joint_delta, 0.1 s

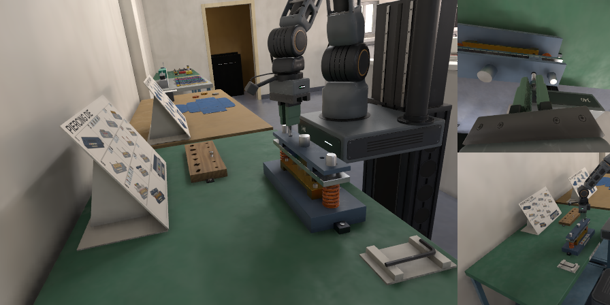R joints -33 3 135 0 42 -164, 315 169 171, 1 1 -100, 30 -95 0, 12. Torso joints 569. Base. Camera 592 870 371, -14 -93 -34, -98 19 -11

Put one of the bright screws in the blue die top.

R500505505500489501488 B500500500
